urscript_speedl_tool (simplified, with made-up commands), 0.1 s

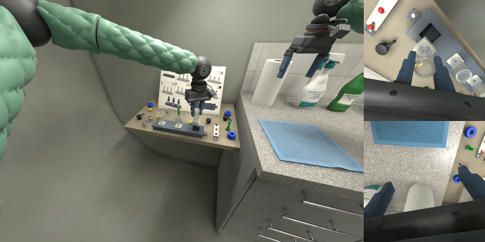R 438 126 486, 0 100 0, -100 0 -8, 110. L 72 318 514, 0 100 0, -96 0 -28, 29. Camera 427, 0 58 81, 100 0 0

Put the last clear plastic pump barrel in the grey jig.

right: speedl(in_tool([0.000, 0.000, 0.000, 0.00, 0.00, 0.00]), a=5)
right: rq_move(0)
left: speedl(in_tool([0.060, 0.021, 0.028, 0.00, -0.01, -0.15]), a=5)
left: rq_move(196)
